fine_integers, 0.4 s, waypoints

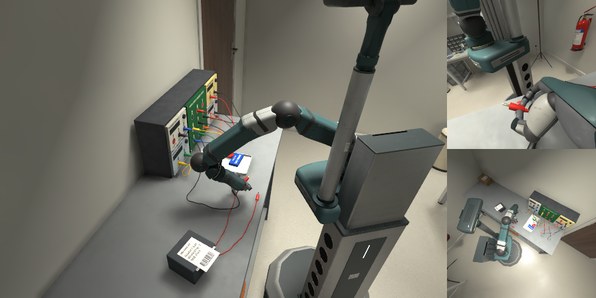R 155 406 69, 50 -58 -64, -84 -49 -21, 2, tips 18 34 107, 19 57 107, 6 44 67. Base. Camera -669 672 857, 80 -17 -58, -20 -98 0
15482,40559,6892,22327,-14252,11800,150,1811,3376,10650,1853,5672,10743,613,4380,6700,0,0,0

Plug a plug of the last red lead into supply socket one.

17931,42096,10423,17493,-19848,14200,0,1805,4088,10345,1982,5076,10458,614,4481,6316,-1,1,10
